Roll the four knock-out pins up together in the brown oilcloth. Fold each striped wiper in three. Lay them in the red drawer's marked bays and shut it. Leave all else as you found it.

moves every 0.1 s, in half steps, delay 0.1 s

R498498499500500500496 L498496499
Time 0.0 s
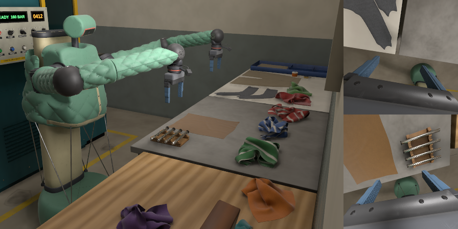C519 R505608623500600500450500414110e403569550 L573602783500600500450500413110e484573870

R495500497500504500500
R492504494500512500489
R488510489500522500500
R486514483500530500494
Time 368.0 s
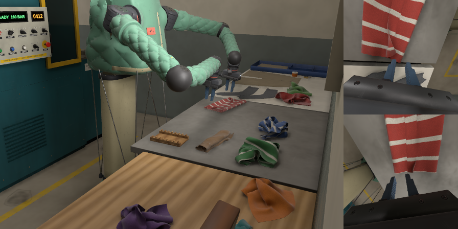C519 R557634717492600505582509444026e507576601 L595633766493600506418491556026e591544884

R496496501
hold
hold
hold
R502500493503506503500 L500498492499496498500
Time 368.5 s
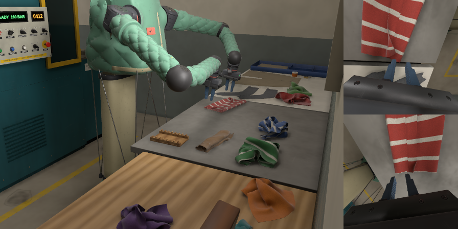C519 R557633717492600505582509444026e507576601 L595632766493600506418491556026e591544884

R509502489507512508496 L500498481497490497500
R515504481510520512500 L501498468497484497500
R518506478513524515494 L501500462496482495500
R518510478515526516500 L502500458498480494500e525512465
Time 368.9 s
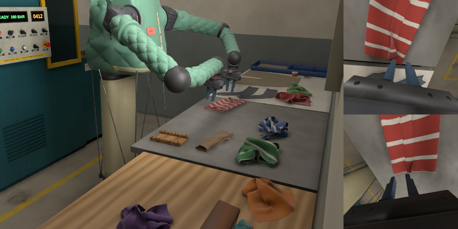C519 R559634715488599510577515438022e505578600 L596633763494600504414493551026e593545882

R517510482515524516500 L501502462498480494500
R513512488514522512500 L502504466499482496500
R508514493514520510497 L500508473499482496500
R506516498514520510500 L501508475499484496500
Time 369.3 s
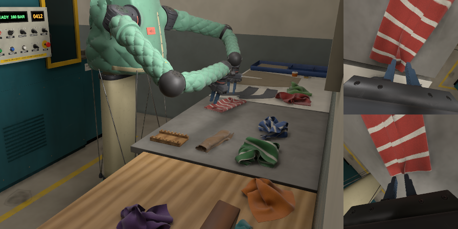C519 R563637711479595524561532427017e497583598 L597634754497600502407496537026e597548875

R506514498511518509500 L501508477499484496500
R504512499511514507500 L500506481499488496500
R502506499507508504500 L498504486499492498500
L498500492499496498500
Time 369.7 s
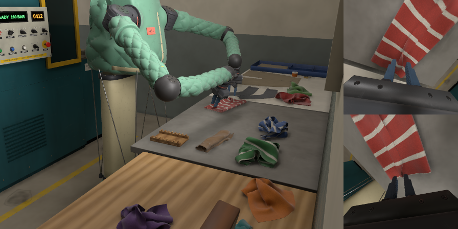C519 R565640711477591534550541424017e494587598 L597636750499600501404499528026e599551871

R498500501500502500500
hold
hold
R496502501 L495504504
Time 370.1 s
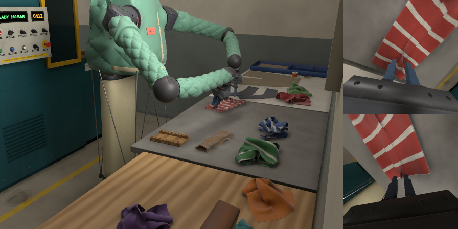C519 R565641711477591535549542423017e494588598 L597636749500600501404500527026e599551871

R494506502 L494510508
R493508504 L494512508
R495508504 L495512506
R495506504 L495514504
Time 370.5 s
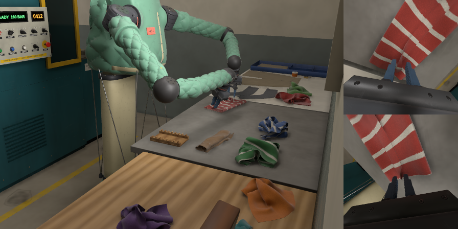C519 R564643711477591535549542424017e493589598 L597639751500600501404500527026e598552872

R497506503 L496516501
R497504503 L498516499
R496504501 L498514499
L498508499
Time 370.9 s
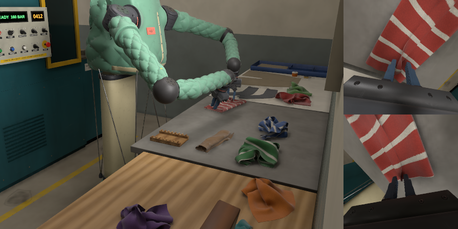C519 R564644712477591535549542424017e493590599 L597643751500600501404499527026e598553872

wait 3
R498498501
hold
hold
R498498499
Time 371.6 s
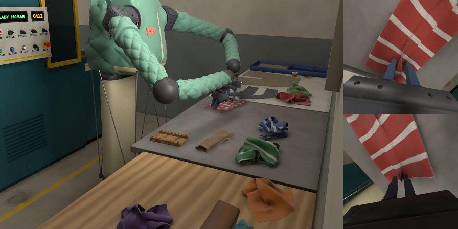C519 R564645712477591535549542424017e493590599 L596643751500600501404500527026e598553871

L498496499
hold
hold
R498498501500500500493 L498498499500500500484
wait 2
L498496501
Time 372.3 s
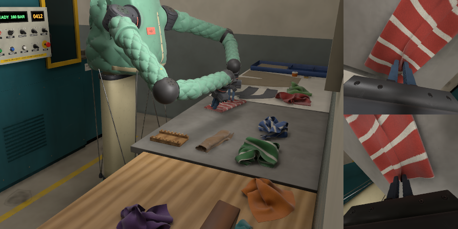C519 R564645712477591535549542423010e493590599 L596643751500600501404499527010e598554871

R498498499502500499496 L498496501500500500496
hold
R498498499500500500500 L498498499500500500504
hold
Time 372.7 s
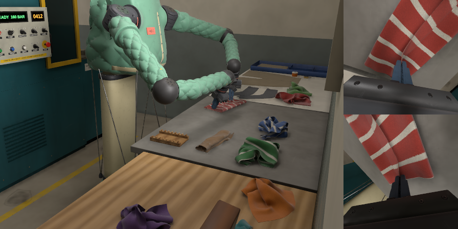C519 R564645712477591536549542424002e493590599 L597643751499600501404499527002e598553871

R498496501500500500495 L498496501500500500495
L498496501
R498498499
R498498499
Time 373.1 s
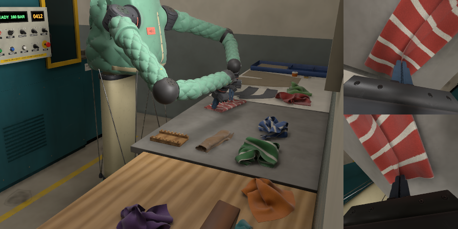C519 R564645712477591536549542424002e493590599 L597643751499600501404499527002e598553872

hold
hold
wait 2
R496494499494496495500 L498494501500506500500
R494490502489492491500 L496490501500514500500
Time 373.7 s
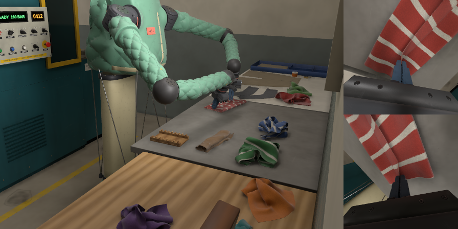C519 R564645712477591534550541424002e493590599 L597643751499600501404499528002e598553872

R492486502485488486500 L496486501499522498500
R492484502480484483500 L497484503499526498500
R492482502478482482500 L497484503500530500500
R492480502478482482500e540466507 L497484503500530500500e507488496
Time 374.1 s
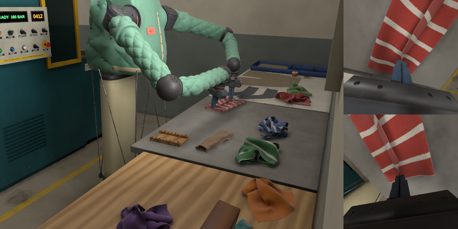C519 R563642713484596522560528425002e497586599 L596641751500600500409500542002e598552872

R490480503480482481500 L497484503502530499500
R492478502478484482500 L497482503502530499500
R490480503477484480500 L497482503499528496500
R490482503477486480500 L495484506494522494500
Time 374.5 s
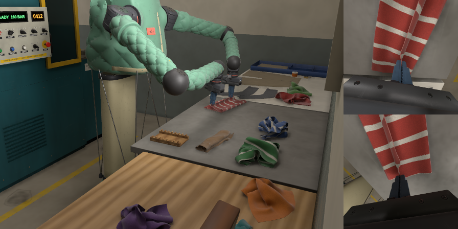C519 R562639714495600506571508430002e504580600 L596638752500600501420499560002e598550873

R489482505478492477500 L492486509487514485500
R485484507478498475500 L491484511483506478500
R483484507478500475500 L489484512480500475500
R485484507478500477500 L489484512480500475500
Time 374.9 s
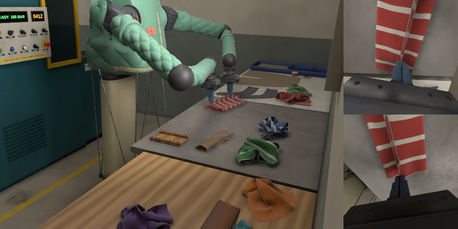C519 R560636715512599490573485434002e509576602 L595636754510599491427514566002e594547879

R487488504482500483500 L490486509483500480500
R490492501486500488500 L494490506488500487500
R493496498 L496494501493498492500
hold
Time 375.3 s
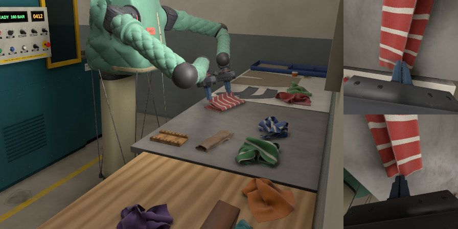C519 R558634716523595480571469437002e514574606 L593634755522595480429530564002e588546887

hold
hold
R494502500494500494500 L499500502496500493500
R492504502488500487500 L497502505490500486500
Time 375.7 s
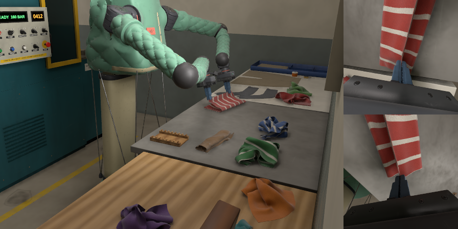C519 R558634716525594478571467437002e515574607 L593634755524595479430532563002e588546887

R492506507482502483500e528498529 L492506507483498480500
R492506507478502477500e534496536 L490508507480498475500
R492510507478500475500e535498539 L489510505477500474500
R491512505478500477500e531502539 L489512504480500475500
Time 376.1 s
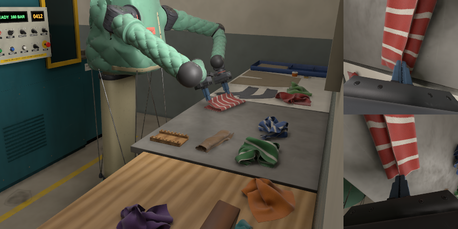C519 R557635718536587468565451442002e519574611 L592636756536588468435548559002e584546891

R493514504481500481500e526506536 L490512503481500479500
R493516504484500482500e523506533 L492514502484500482500
R494516502485500484500 L494516502485500484500
R494512502487500485500 L494514502486500483500
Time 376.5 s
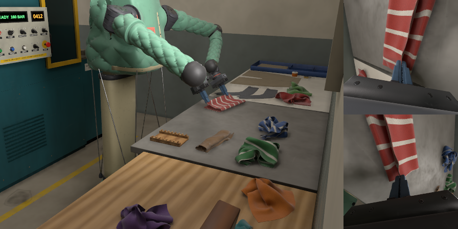C519 R556639719549575456556434450002e526575620 L591639757548576457444565551002e579549895

R494510502490502488500 L494510502490500486500
R496506501493500492500 L494506502493500492500
R496502499494500495500
R498500499 L498498499498500499500
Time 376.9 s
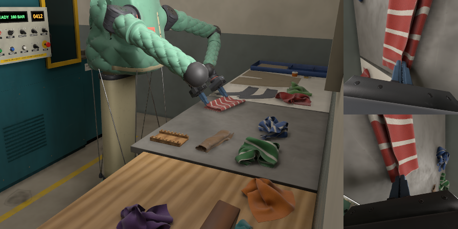C519 R556641719553570452552428454002e527576623 L590641758553570453448571547002e578551896

hold
hold
R498496499500500500510 L498498501499498498510
R496496501500500500507 L498496501499498498507
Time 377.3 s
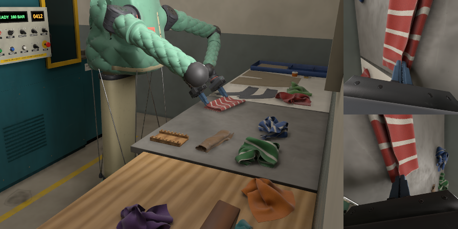C519 R556641719553569452552428454002e528576623 L590641757553570452448571547009e578551896

L496496501500500500500
hold
hold
hold
R498496499500500500506 L498496499500500500506
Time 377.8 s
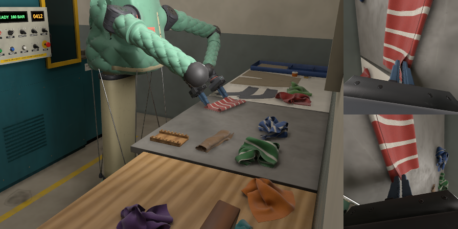C519 R556641719553569452552428454007e528576623 L590641758553570452448571547008e577550897

hold
hold
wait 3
R493492504 L493492504
R490486507499500498503 L490486507
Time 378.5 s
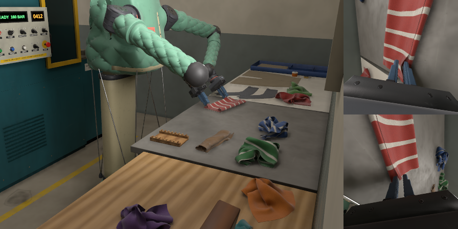C519 R556641719553570452552428454013e528576623 L590641758553570452448571547014e577550897

R485480511e509496510 L485480511
R483476512502500499504e521476512 L483476514502500499504
R483470514506500505500e528458508 L483470512506500505500
R486464510510500512500e528442502 L486462509509500510506
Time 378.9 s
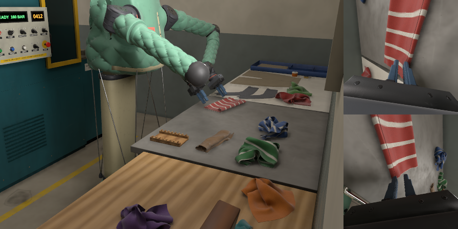C519 R553638721554569452552428454017e530575625 L588638760553570453448571547014e576548899

R491458505516500518500e517432482 L493456504515500516500
R496450499520500523505e509424468 L498454501519500521503
R495448497523500526500e502420460 L498468499514500517500
R496450499523500526500e498424461
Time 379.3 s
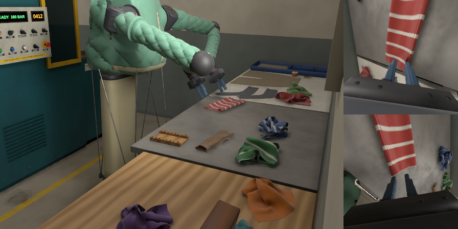C519 R552629722543581461561442446022e534557620 L587629761544581461440559554023e576542900

R496468501515500516500e497454476
R496486501e498480488 L498498501
hold
hold
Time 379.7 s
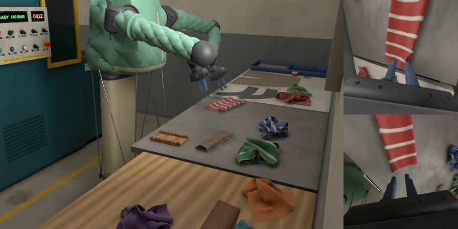C519 R551623723535588469566453441022e533551617 L587629761543582462439557555023e576542900

hold
hold
hold
R498498499 L495498497
hold
